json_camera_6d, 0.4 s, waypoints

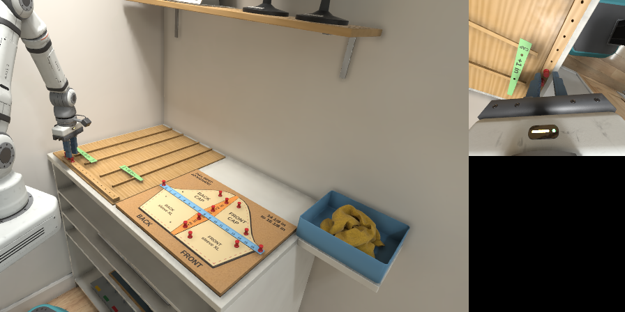R -634 -13 1203, -10 89 45, -19 43 -88, 24. Base. Camera 665, 10 -89 -45
{"arm": {"position": [-0.634, -0.013, 1.203], "rotation": [0.977, 0.172, -0.124, -0.188, 0.427, -0.885], "gripper": 0.024}, "base": [0.000, 0.000, 0.000]}

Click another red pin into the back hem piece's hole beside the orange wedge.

{"arm": {"position": [-0.636, -0.014, 1.205], "rotation": [0.977, 0.177, -0.122, -0.188, 0.429, -0.883], "gripper": 0.024}, "base": [0.000, 0.000, 0.000]}
